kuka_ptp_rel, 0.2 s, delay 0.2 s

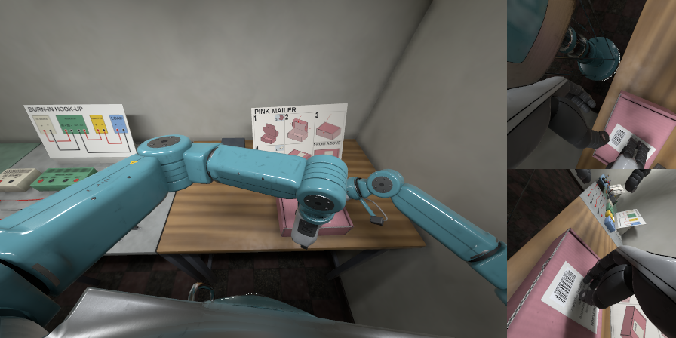R joints 35 48 -47 102 81 -56 -57, 436 -177 975, 21 6 -98, 8 99 7, 13, tips 15 33 124, 21 61 126, 4 61 126. L joints 76 -3 -86 105 69 -91 -91, 321 -107 1080, 62 -29 -73, 73 -14 67, 50, tips 15 -14 124, 21 -79 125, 4 -79 125. Torso joints 445. Base. Head 6 48. Camera 109 8 1500, 66 7 -74, 11 -99 0

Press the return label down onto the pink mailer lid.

R: PTP_REL {A1 -2.23, A2 0.45, A3 -0.39, A4 0.22, A5 -1.22, A6 2.89, A7 -1.72}
R: GRIP(13.1)
L: PTP_REL {A1 -0.02, A2 0.15, A3 0.04, A4 -0.09, A5 0.04, A6 0.09, A7 -0.23}
L: GRIP(50.4)
